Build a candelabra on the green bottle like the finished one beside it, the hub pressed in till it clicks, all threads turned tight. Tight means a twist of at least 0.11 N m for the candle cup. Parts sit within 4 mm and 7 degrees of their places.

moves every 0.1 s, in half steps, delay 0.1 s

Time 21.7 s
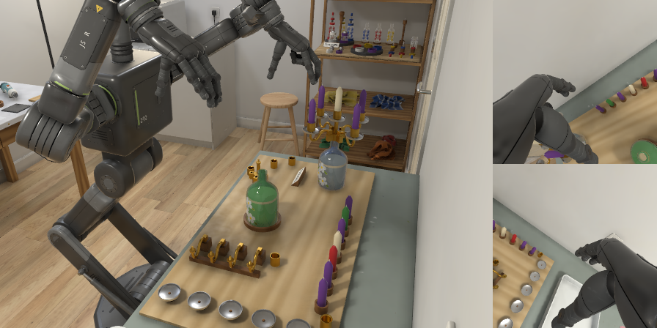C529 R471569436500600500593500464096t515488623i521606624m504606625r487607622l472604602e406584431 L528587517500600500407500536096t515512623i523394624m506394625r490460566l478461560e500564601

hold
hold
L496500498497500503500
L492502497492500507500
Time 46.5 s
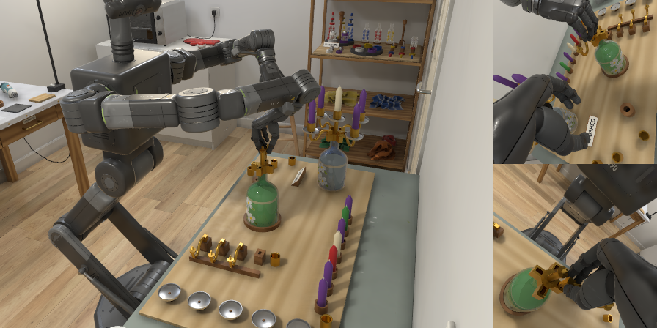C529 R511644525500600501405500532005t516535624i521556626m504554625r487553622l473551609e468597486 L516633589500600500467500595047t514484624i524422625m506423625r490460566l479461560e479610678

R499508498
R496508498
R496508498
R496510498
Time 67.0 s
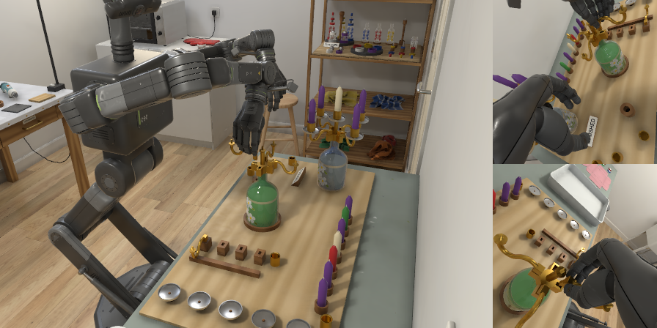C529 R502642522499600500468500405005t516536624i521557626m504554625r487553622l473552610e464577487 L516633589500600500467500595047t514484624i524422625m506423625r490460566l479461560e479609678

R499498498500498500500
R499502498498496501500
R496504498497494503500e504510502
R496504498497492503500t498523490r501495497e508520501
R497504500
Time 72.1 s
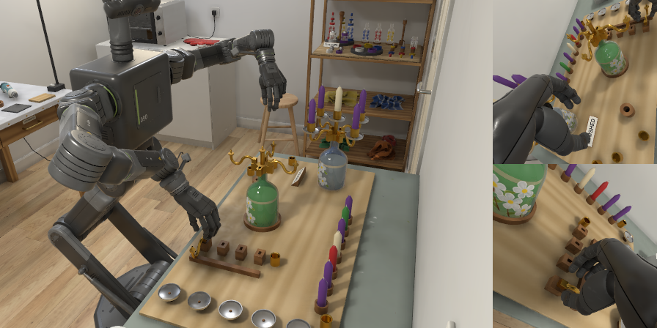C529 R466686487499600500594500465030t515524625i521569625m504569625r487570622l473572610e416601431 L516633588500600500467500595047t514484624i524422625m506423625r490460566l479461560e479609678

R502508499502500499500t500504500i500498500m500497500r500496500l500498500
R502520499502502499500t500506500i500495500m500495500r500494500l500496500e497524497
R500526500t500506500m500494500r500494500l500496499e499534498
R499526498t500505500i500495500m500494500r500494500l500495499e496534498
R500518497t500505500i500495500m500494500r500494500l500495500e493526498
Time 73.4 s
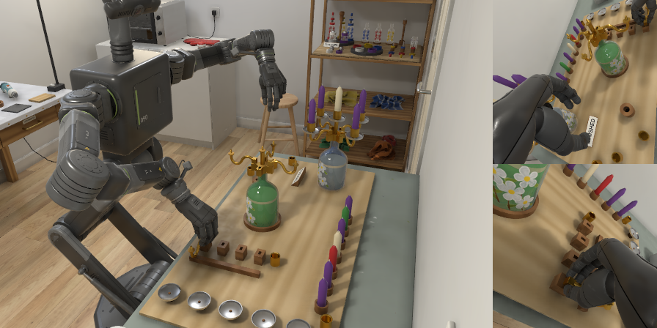C529 R467693486500600500593500464006t516536625i521558625m504555625r487555622l472555609e412612430 L516633588500600500467500595047t514484624i524422625m506423625r490460566l479461560e479609678

R500496500i499487495m500494497r500496498l500499500
R502490499t502524490
R503480500
R502468499
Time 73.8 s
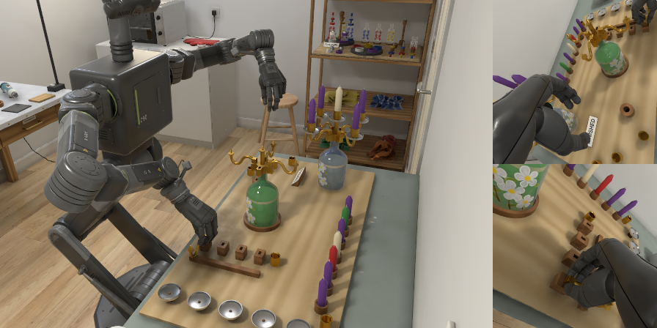C529 R466692486500600500593500464005t516537624i521558625m504555625r487554622l472553609e411612429 L516633588500600500467500595047t514484624i524422625m506423625r490460566l479461560e479609678

R504456502
R520438511
R539424524
R561408537500496500500e561442518
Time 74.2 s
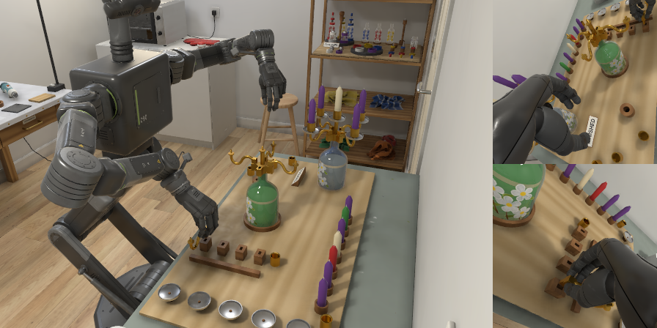C529 R469682488500600500593500464005t516537624i521559625m503555625r487554622l472553609e414607430 L516633588500600500467500595047t514484624i524422625m506423625r490460566l479461560e479609678

R575400543e574434531
R576390545498496501500t500524490e570428535 Le502506499
R571386542498496501500e558428537 Le502508499
R568384542500496500500e548430537
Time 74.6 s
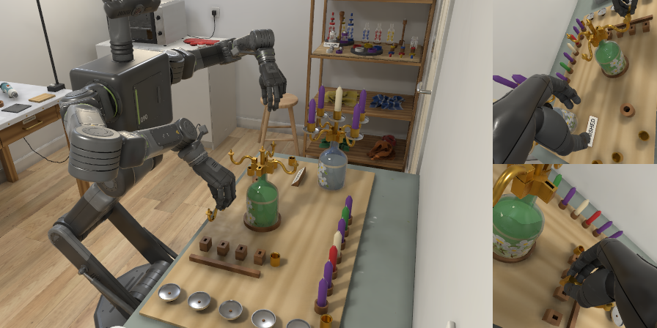C529 R483663496500600500594500466005t516537624i521559625m503555625r487554622l472553609e427593436 L516633589500600500467500595047t514484624i524422625m506423625r490460566l479461560e479610678

R571388545499496498500e551430546
R576414553
R578442559500498500500
R564474553
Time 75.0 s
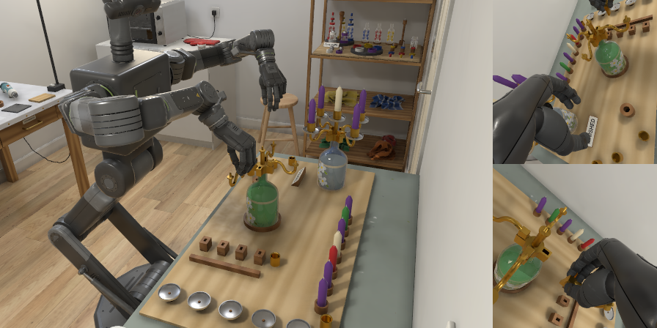C529 R498643506500600499595500468005t516537624i521559625m503555625r487554622l472553609e439583447 L516633589500600500467500595047t514484624i524422625m506423625r490460566l479461560e479610678

R544494536
R523504517
R508502506
R500498500
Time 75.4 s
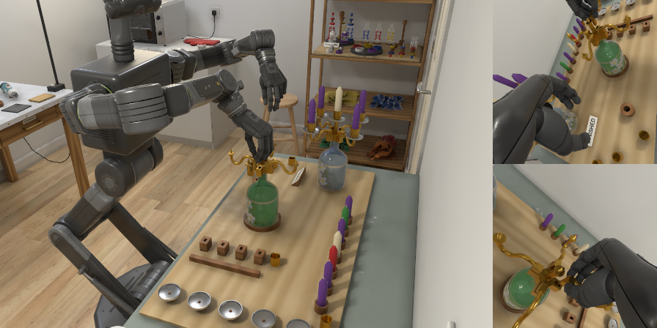C529 R506642513499600499595500468005t516537624i521559625m503555625r487554622l472553609e445583452 L516633589500600500467500594047t514484624i524422625m506423625r490460566l479461560e479610678

Rt499523491i500486495
hold
hold
hold
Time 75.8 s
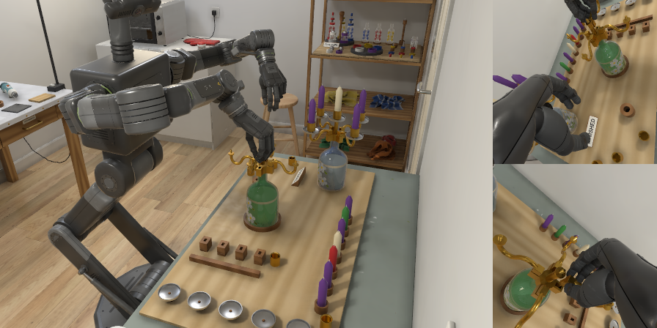C529 R506642513500600500595500468005t516537624i522559625m503555625r487554622l472553609e445583452 L516633589500600500467500595047t514484624i524422625m506423625r490460566l479461560e479610678

hold
R495498497
hold
hold
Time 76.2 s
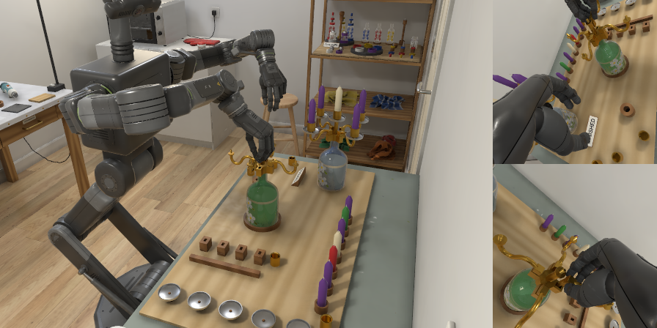C529 R506642513500600500595500468005t516537624i522559625m503555625r487554622l472553609e444583452 L516633589500600500467500595047t514484624i524422625m506423625r490460566l479461560e479610678

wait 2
R497500500500498500500
R497502500500496500500
R497504500500496500500
R496504498500496500500
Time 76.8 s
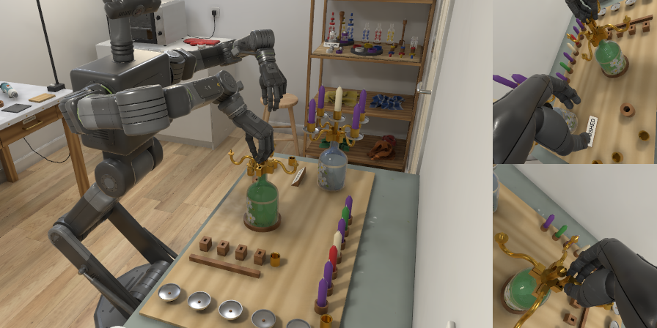C529 R506643513500600500595500470005t516537624i522559625m503555625r487554622l472553609e444583451 L516633589500600500467500595047t514484624i524422625m506423625r490460566l479461560e479610678

R496506498
R496508498
R499510498
R499510498
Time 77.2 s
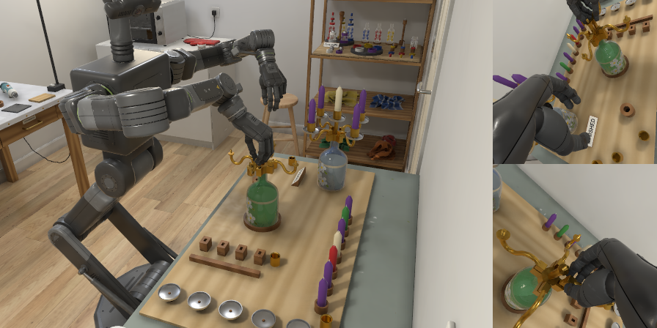C529 R506645513500600500596500471005t516537624i522559625m503555625r487554622l472553609e444585451 L516633589500600500467500595047t514484624i524422625m506423625r490460566l479461560e479610678

R499510498
R497510500e504500505
R497510500t498523490i498485494m501495498r501495498e503498503
R497508500
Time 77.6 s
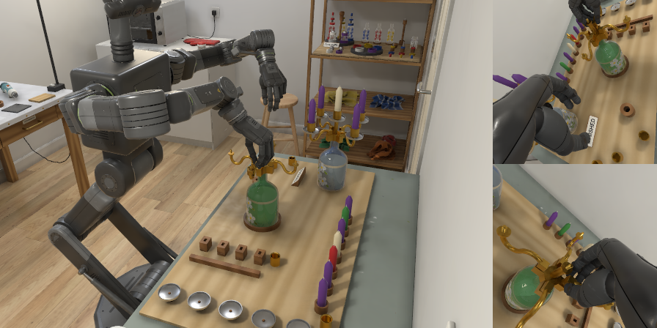C529 R506647513500600500596500471005t515537624i521559625m504555625r487554622l472553609e445585451 L516633589500600500467500595047t514484624i524422625m506423625r490460566l479461560e479610678

R496510498
R497510497
hold
R499500498
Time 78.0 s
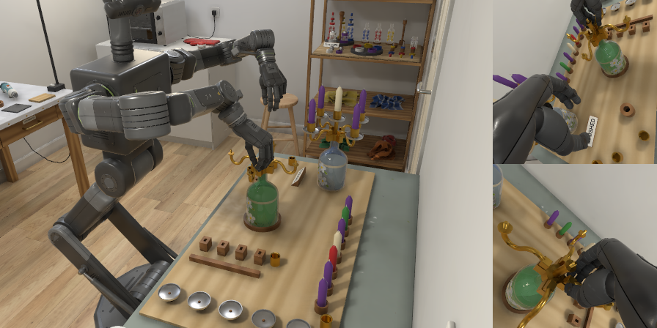C529 R506649513500600500596500471005t515537624i520559625m504555625r487554622l472553609e445586451 L516633589500600500467500595047t514484624i524422625m506423625r490460566l479461560e479610678

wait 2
Rt499512496i500492497m500498499r501498499
R497496500t500500501i500499500m500499500r500499500
Rt500499500i500501500m500501500r500501500l500501500
Rt500499499i500502500m500502500r500502500l500502500
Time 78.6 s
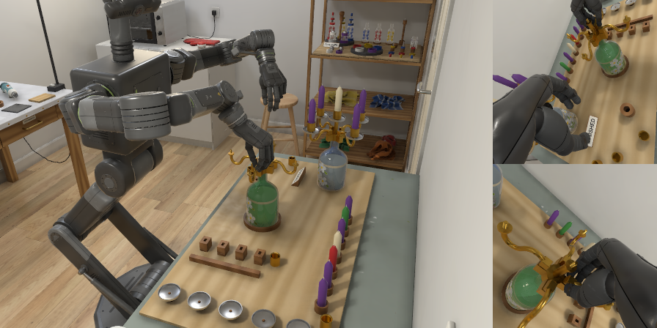C529 R506649513500600500596500471007t516535625i521559626m504555626r487555622l472553609e445586451 L516633589500600500467500595047t514484624i524422625m506423625r490460566l479461560e479610678

R497492500t500499499i500503500m500503500r500503500l500503500
R499484498t500498500i500503500m500503500r500503500l500504500
R499476498t500492500i500508500m500511500r500511500l499511500
R495470491t500488500i500512500m500516499r500514499l500517500
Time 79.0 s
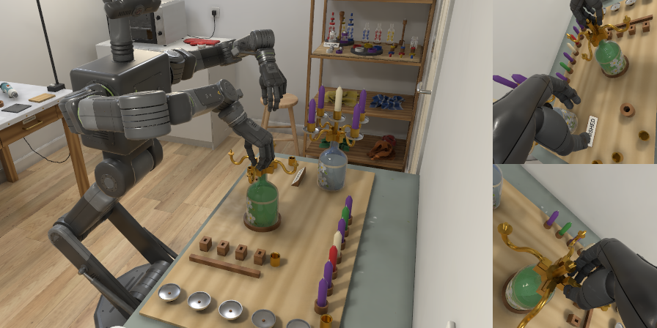C529 R506647513500600500596500471013t516533625i521563626m504559626r487558622l472557609e445585451 L516633589500600500467500595047t514484624i524422625m506423625r490460566l479461560e479610678

R484462466t500484500i500516500m500517500r500517500l500516501
R469462434t499483500i500517500m500516500r501514500l500519500
R457482399500496500500t500487500m500512500r500514500l501512500e407502433
R447512382500490500500t500492500i500505500l501508499e384524421
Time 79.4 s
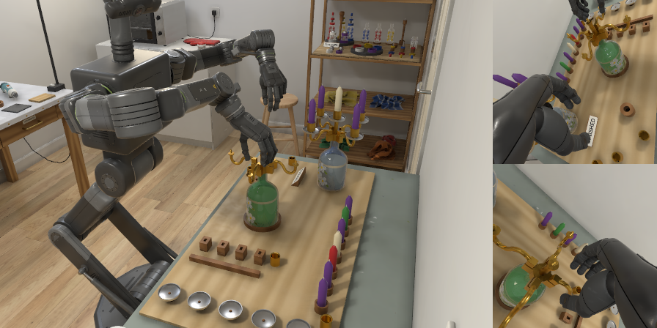C529 R504641507500600499596500471046t515517625i521580626m504577625r487576622l472577610e439583446 L516633589500600500467500594047t514484624i524422625m506423625r490460566l479461560e479610678

R443546380500480500500l501505499e371550422
R441568390502470499500e367564435
R439584405500460500500l500502500e367564451
R439584421500456500500e372556466
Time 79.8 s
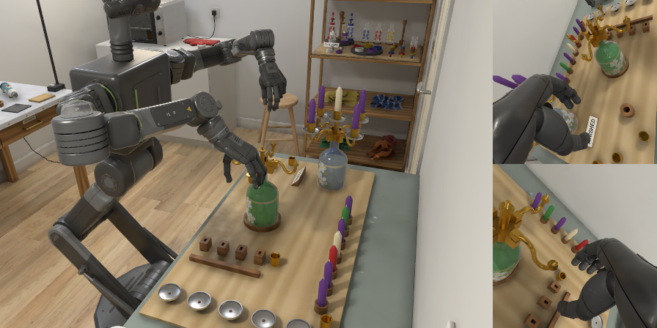C529 R492651482500600500599500487061t515509625i521585626m504585625r487585622l473587609e408594429 L516633588500600500467500595047t514484624i524422625m506423625r490460566l479461560e479610678

R449566441500468500500e405540482
R463544461500484500500
R479522482500494500500
hold
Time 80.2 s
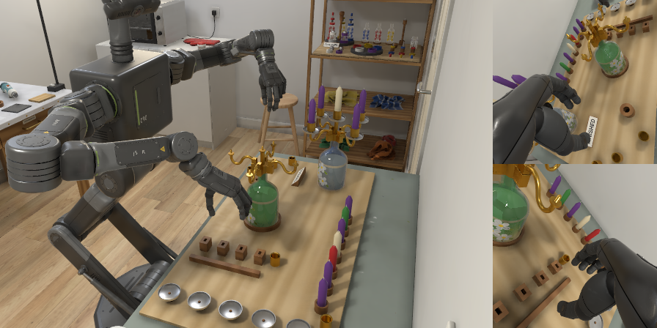C529 R483663471500600500600500506061t515509625i521585626m504585625r487585622l473587609e393601427 L516633588500600500467500594047t514484624i524422625m506423625r490460566l479461560e479611678

hold
hold
hold
hold
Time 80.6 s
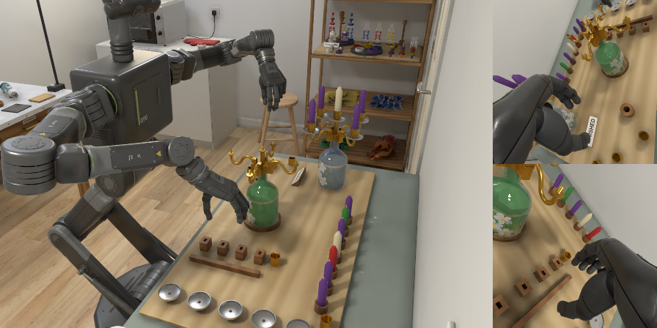C529 R482663471500600500600500506061t515509625i521585626m504585625r487585622l473587609e393601427 L516633588500600500467500595047t514484624i524422625m506423625r490460566l479461560e479611678

R503498500
hold
hold
R500500500
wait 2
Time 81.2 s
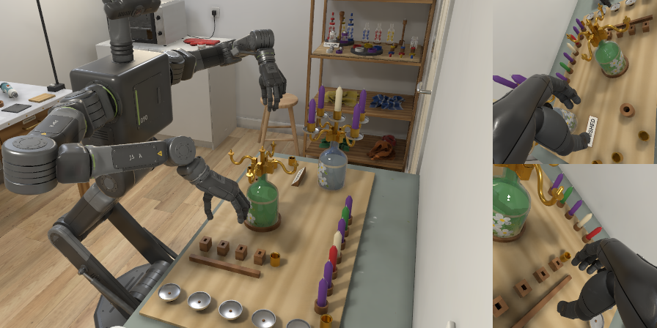C529 R483663471500600500600500506061t515509625i521585626m504585625r487585622l473587609e393601427 L516633588500600500467500595047t514484624i524422625m506423625r490460566l479461560e479611678

Ri500501500
Rt500495501i501506501m501503501r500493499l500498500
Rt500488500i502514500m501510501r501473489l502482500
Rt500482499i503517499m502517500r502457465l506459486
Rt500484498i502514498m502517499r503465451l506455462
Rr501485460l503474454
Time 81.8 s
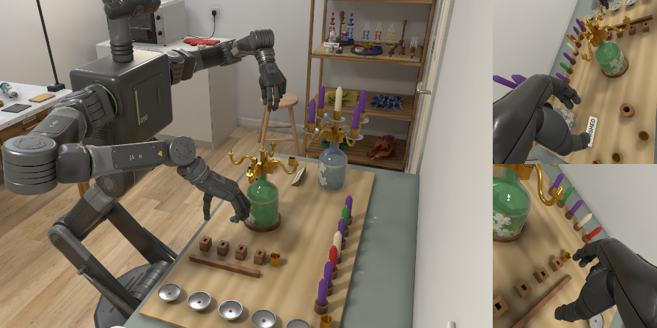C529 R483663471500600500600500506091t515494625i523602626m505598626r489547598l477554602e393601427 L516633588500600500467500595047t514484624i524422625m506423625r490460566l479461560e479611678

Rm501505499r501498480
Rm500502500l500503488
Rr500500498l500501497
Rr500500498l501500498
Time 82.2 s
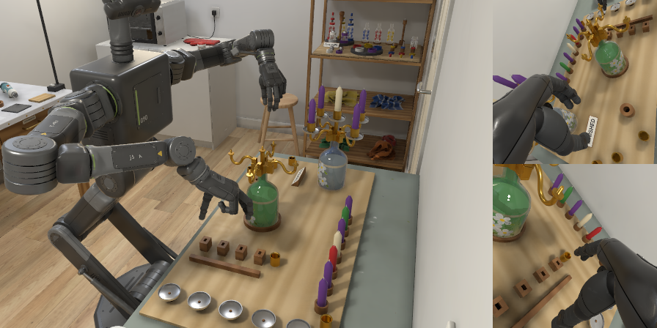C529 R483663471500600500600500506096t515488623i524606624m506606625r490540567l478540562e393601427 L516633588500600500467500595047t514484624i524422625m506423625r490460566l479461560e479611678

R496504493t500510501i500495501m500494500
R490514479500498500500i500489501m500488500
R479528457500490500500t500508501i500488501m500488500l500500499
R467542431500480500500t500506500i500496500m500495500
R459550411500472500500t500505500i500496500m500496500
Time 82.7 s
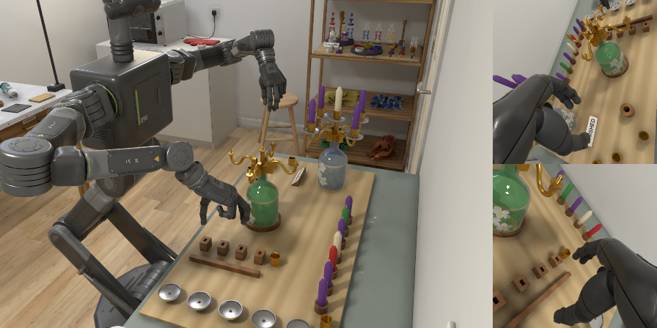C529 R480667465500600500599500511081t515498624i523594626m506595625r490540566l479539560e386603426 L516633589500600500467500595047t514484624i524422625m506423625r490460566l479461560e479611678

R458552404500466500500t500508501i500498500l500500499
R464552407500460500500t500501500i500499500l501500500
R469554413500458500500i500499500
R472558419500454500500m500499500
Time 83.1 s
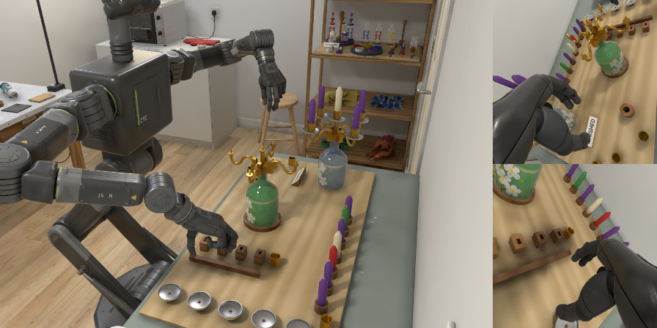C529 R472678447500600500594500533074t515504625i523592626m506592625r490540566l479539559e378606427 L516633588500600500467500595047t514484624i524422625m506423625r490460566l479461560e479611678

R474556430499454498500
R481552445500456497500
R486548462500468500500
R493538482500482500500
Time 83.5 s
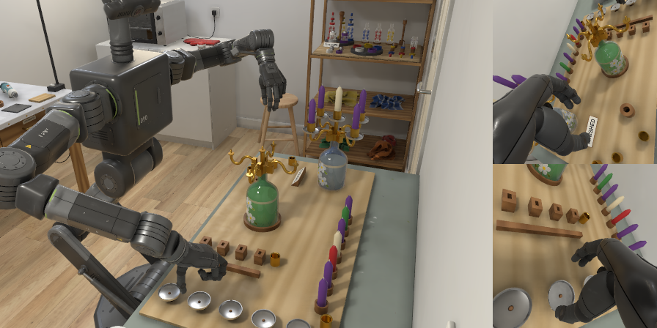C529 R468689433500600500581500559074t515502624i523591626m506591625r490540566l479539560e382609427 L516633588500600500467500595047t514484624i524422625m506423625r490460566l479461560e479611678

R497526497
hold
hold
hold
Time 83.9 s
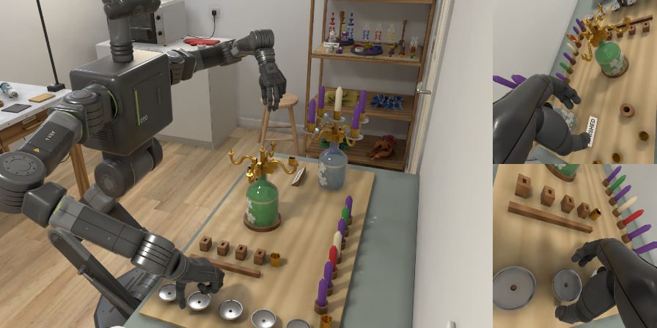C529 R467694432500600500578500563074t515502624i523591626m506591625r490540566l479539560e384610427 L516633588500600500467500595047t514484624i524422625m506423625r490460566l479461560e479611678

hold
R500508500t500504500i500499500m500497500
R500514500t500506500i500496500m500495500
R498514501m500495500
R500506500499502498500t500505500i500496500m500495500
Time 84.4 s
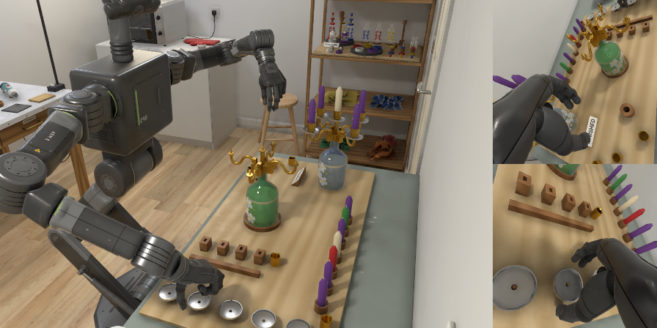C529 R467696432500600500578500563067t515506624i523589626m506588625r490540566l479539560e384611427 L516633588500600500467500595047t514484624i524422625m506423625r490460566l479461560e479611678

R500502500t500505500i500496500m500495500
Rt499505500i500496500m500495500
Rt499505500i500496500m500495500
Rt500504500i500496500m500495500
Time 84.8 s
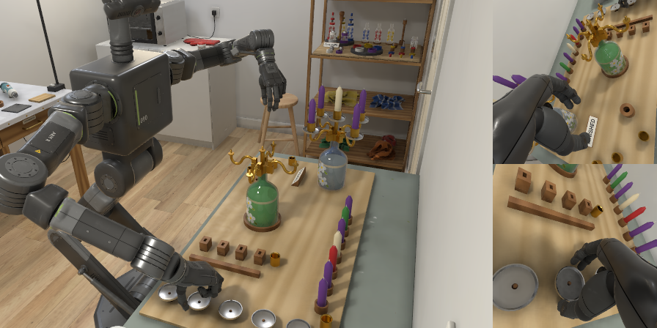C529 R467697432501600500578500562056t515512624i523584626m506582625r490540566l479539560e384611427 L516633588500600500467500595047t514484624i524422625m506423625r490460566l479461560e479611678

Rt500504500i500495500m500495500
Rt500499500i500496500m501500500
Ri500495500m500501500
Ri500495500
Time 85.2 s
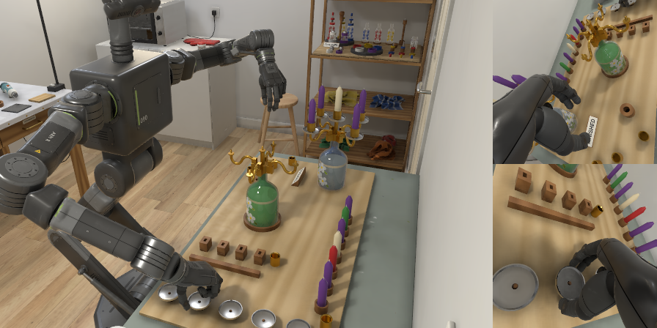C529 R467697432501600500578500562052t515512624i523579626m506580626r490540566l479539560e384611427 L516633588500600500467500595047t514484624i524422625m506423625r490460566l479461560e479611678

Rt500504500i500499500m500498500
Rt501510499i500499499m500495499r500501498l500500498
R501492502t501514499i500497499m500493499r500500497
R500486503i500495499r500500497l500500497
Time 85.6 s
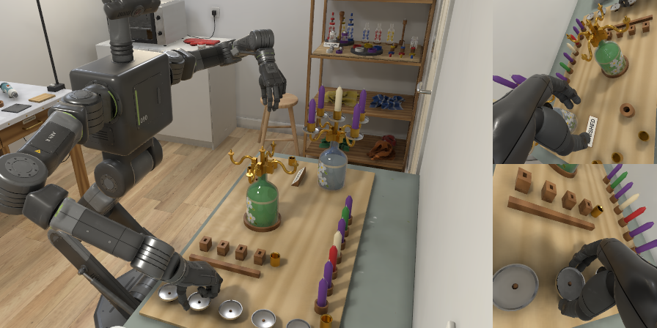C529 R467697432500600500578500562050t515514624i524578625m506579625r490540565l479539559e384611427 L516633588500600500467500595047t514484624i524422625m506423625r490460566l479461560e479611678

R498478501i499493500m500493499r500500497
R501468504r500500497l501500498
R510450521498498501500m500493498r500500497l501501498
R522430544t501512498r500500497l501501498
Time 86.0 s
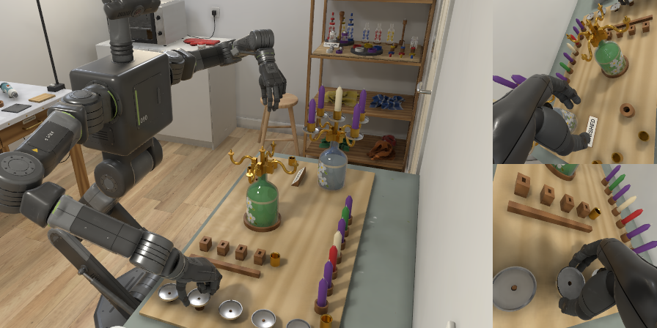C529 R467692433501600500578500562049t515514624i524577626m506578626r490540561l479539556e382610427 L516633588500600500467500595047t514484624i524422625m506423625r490460566l479461560e479611678

R541416568498496501500i500495499l500500498
R555410587r500501497l500500498
R567410595498496501500
R571414597
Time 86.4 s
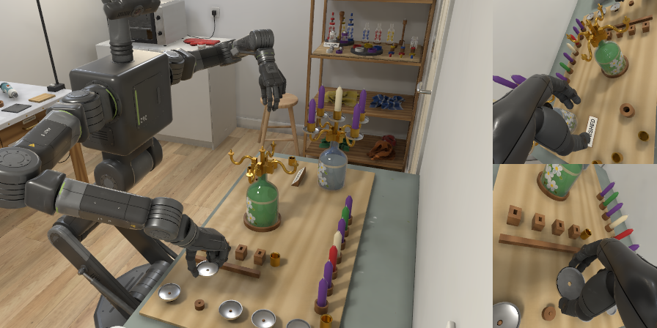C529 R476676447500600499577501564049t515514624i524577625m506578625r490540558l479540553e387606426 L516633588500600500467500595047t514484624i524422625m506423625r490460566l479461560e479611678

R577414595500498500500m500494499r499501499l500501499
R580416595500498500500
R581418594
R581420594497500500500t500512499r500502499l500501499e601452521
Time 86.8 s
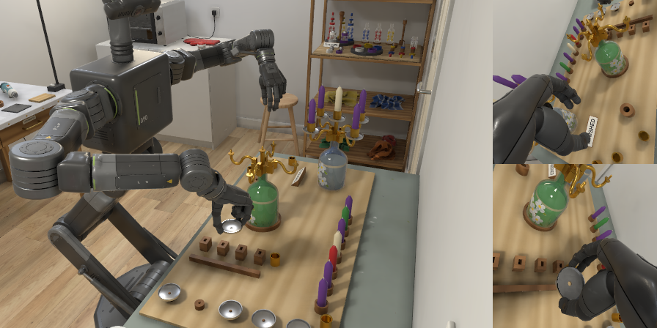C529 R491659465499600498576502565049t515514624i524577625m506578625r490541557l478541552e404601428 L516633588500600500467500595047t514484624i524422625m506423625r490460566l479461560e479611678

R580424595
R580426598
R576430603500500500500
R572434610e602454560
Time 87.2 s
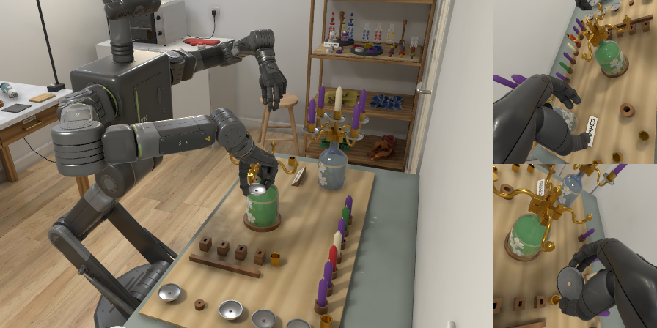C529 R507644485499600497576503565049t515514624i524577625m506578625r490543556l478542551e424592435 L516633588500600500467500595047t514484624i524422625m506423625r490460566l479461560e479611678

R564442616497502500500e597448569
R555452624e588452574
R543466632499504498500e582460579
R530480638500504500500e575466583
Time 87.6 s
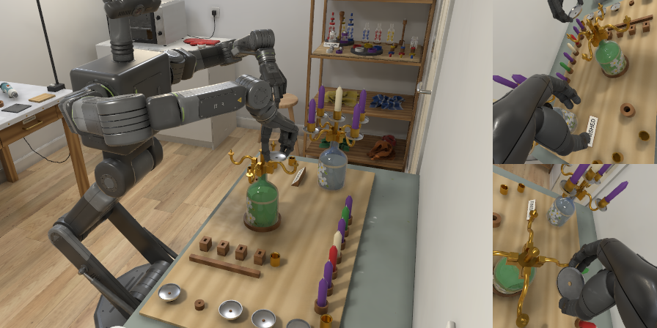C529 R520634509498600495576504564049t515514624i524577625m506578625r490543556l478542551e443582450 L516633589500600500467500595047t514484624i524422625m506423625r490460566l479461560e479610678

R513498637e565468584
R501514629499504498500e554476577
R491528596
R489530560
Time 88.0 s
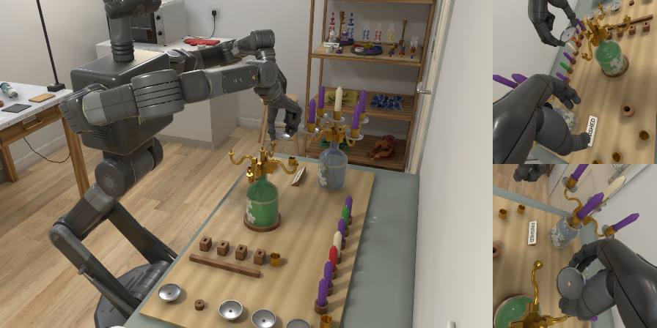C529 R523635535498600494578505562049t515514624i524577625m506578625r490543556l478542551e454578465 L516633589500600500467500595047t514484624i524422625m506423625r490460566l479461560e479610678

R491522526
hold
hold
hold
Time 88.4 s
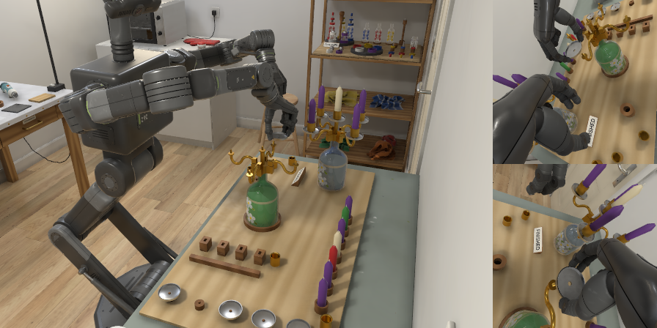C529 R522638541498600494578505562049t515514624i524577625m506578625r490543556l478542551e455578467 L516633588500600500467500595047t514484624i524422625m506423625r490460566l479461560e479610678

hold
hold
hold
R495498497
hold
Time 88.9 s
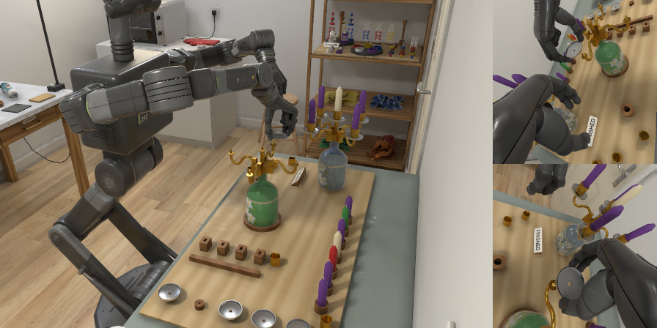C529 R522638541498600495578505562049t515514624i524577625m506578625r490543556l478542551e455578467 L516633589500600500467500595047t514484624i524422625m506423625r490460566l479461560e479610678

hold
Rt502512499i499494499
hold
hold
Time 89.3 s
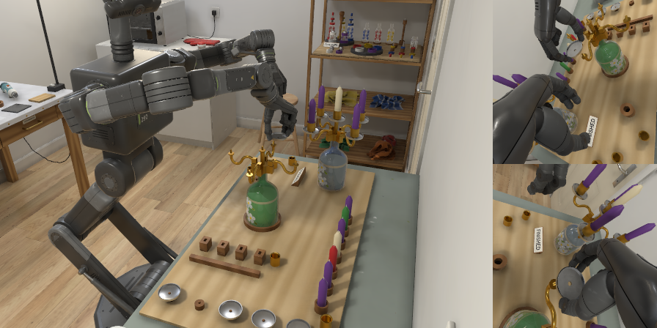C529 R521638541498600495578505562049t516514624i524577625m506578625r490543556l478542551e455578467 L516633589500600500467500595047t514484624i524422625m506423625r490460566l479461560e479610678

R497498500
R493500504
R488502505
R488504505
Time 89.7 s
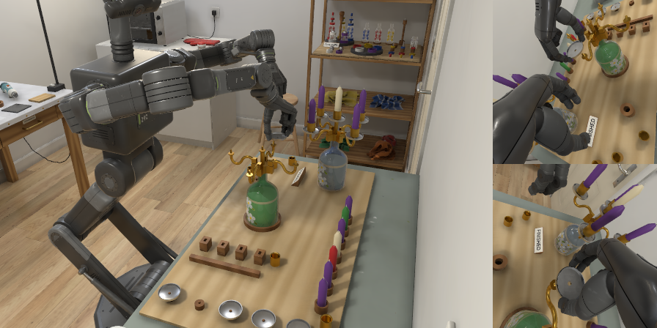C529 R520639541498600495578505562049t516514624i524577625m506578625r490543556l478542551e455578467 L516633589500600500467500595047t514484624i524422625m506423625r490460566l479461560e479610678

R490504504
R490504504499500498500
R488504505t500513499
R488502505
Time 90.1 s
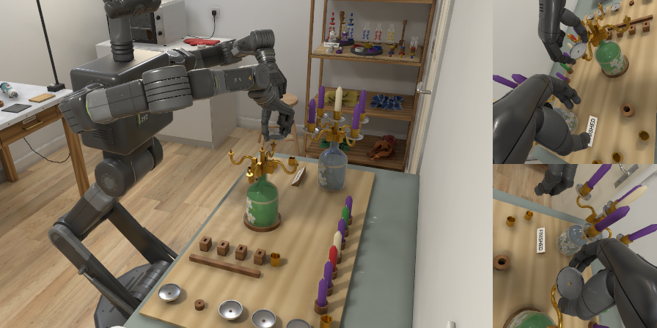C529 R519640542499600494578505562049t516514624i524577625m506578625r490543556l478542551e455578467 L516633589500600500467500595047t514484624i524422625m506423625r490460566l479461560e479610678

R490502504
R493502501
R497504500
R499508498
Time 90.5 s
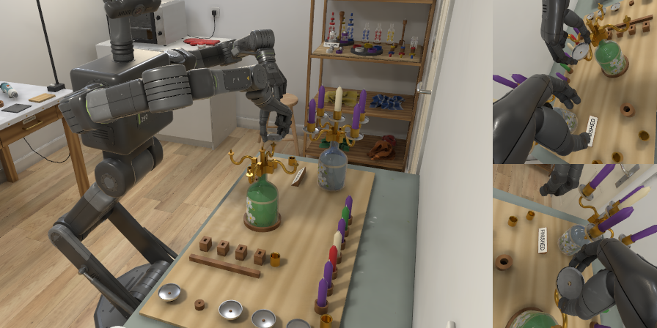C529 R518641543499600494578505562048t515514625i524577625m506578625r490543556l478542551e455578467 L516633589500600500467500595047t514484624i524422625m506423625r490460566l479461560e479610678

R499510498
R496510498
R496508498
R497508497
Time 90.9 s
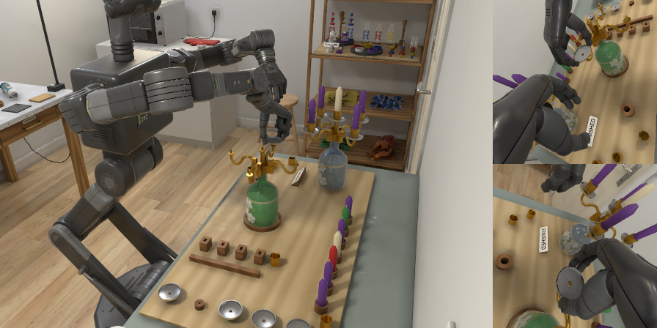C529 R518643543499600494578505562048t515514625i524577625m506578625r490543556l478542551e455579467 L516633589500600500467500595047t514484624i524422625m506423625r490460566l479461560e479610678

R499506498
hold
hold
hold
